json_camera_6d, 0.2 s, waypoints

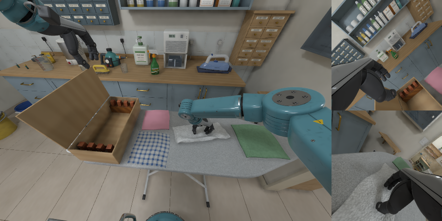R 193 117 612, 1 73 68, 99 -11 10, 48, tips 15 16 124, 21 78 125, 4 79 125. L -256 -170 374, 3 58 82, -9 81 -57, 36, tips 15 -21 124, 21 -72 126, 4 -72 125. Base. Head 6 43. Camera 1398, 0 -73 -68
{"right": {"position": [0.193, 0.117, 0.612], "rotation": [-0.150, -0.673, 0.724, 0.989, -0.109, 0.103], "gripper": 0.048, "thumb": [0.015, 0.016, 0.124], "index": [0.021, 0.078, 0.125], "middle": [0.004, 0.079, 0.125]}, "left": {"position": [-0.256, -0.170, 0.374], "rotation": [0.996, 0.059, -0.073, -0.090, 0.813, -0.575], "gripper": 0.036, "thumb": [0.015, -0.021, 0.124], "index": [0.021, -0.072, 0.126], "middle": [0.004, -0.072, 0.125]}, "base": [0.000, 0.000, 0.000], "head": [0.101, 0.752]}

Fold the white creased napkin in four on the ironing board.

{"right": {"position": [0.193, 0.120, 0.613], "rotation": [-0.149, -0.671, 0.726, 0.989, -0.112, 0.099], "gripper": 0.020, "thumb": [0.017, 0.036, 0.120], "index": [0.021, 0.065, 0.124], "middle": [0.004, 0.073, 0.124]}, "left": {"position": [-0.256, -0.170, 0.374], "rotation": [0.996, 0.059, -0.073, -0.090, 0.813, -0.575], "gripper": 0.036, "thumb": [0.016, -0.022, 0.124], "index": [0.021, -0.072, 0.126], "middle": [0.004, -0.073, 0.125]}, "base": [0.000, 0.000, 0.000], "head": [0.100, 0.752]}
